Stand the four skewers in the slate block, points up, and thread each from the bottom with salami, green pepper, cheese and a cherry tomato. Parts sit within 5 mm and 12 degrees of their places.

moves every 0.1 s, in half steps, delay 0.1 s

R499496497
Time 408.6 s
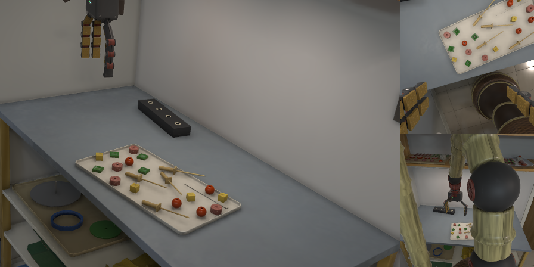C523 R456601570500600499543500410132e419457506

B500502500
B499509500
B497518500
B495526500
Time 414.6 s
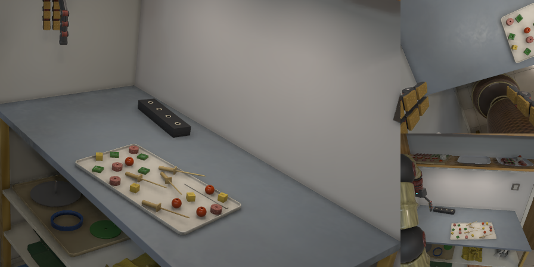C523 R419601623500600499542499409132e370495538

Re503510503
Re504506506
hold
hold
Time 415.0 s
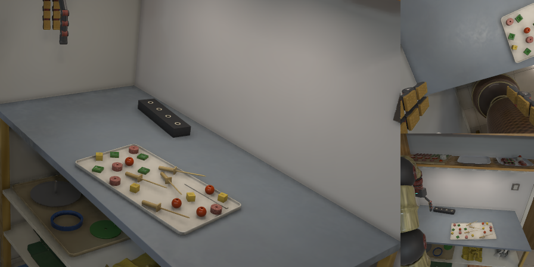C523 R419601623500600499542499409132e369496538

hold
R506502491500494500460
R516508483500488500460
R530518469501478503460
R545526458501466503500
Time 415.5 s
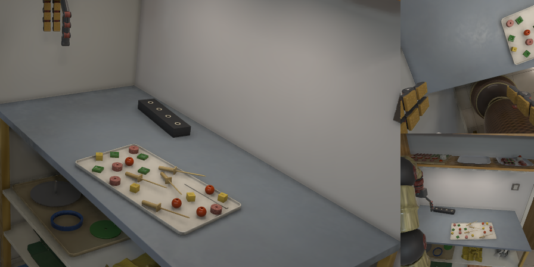C523 R421603621499600499548500412132e371496537

R561536445501454503500
R569542435501446503500
R572544432501444503500
R573544430503442503460
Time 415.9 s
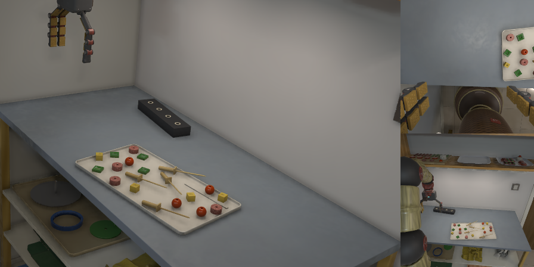C523 R435611609496600500576503435127e377498536

R575546431504442501460
R575546431504442501460
R574544433504442501460
R574544433506442500460
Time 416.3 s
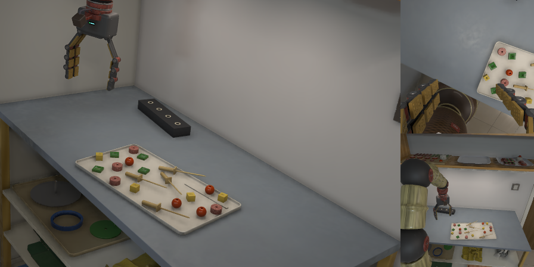C523 R451622595492600501596508473093e387501535

R575546431506442500460
R576546429507442499460
R575546431509442499460
R574544433509442499460
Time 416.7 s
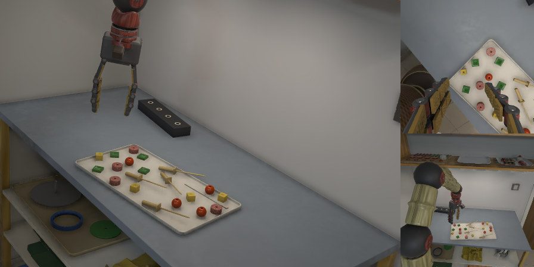C523 R467632580490599503598510516056e399506534

R574544433509442499500
R577544432510442497500
R577544432510442496500
R573544435510444496500
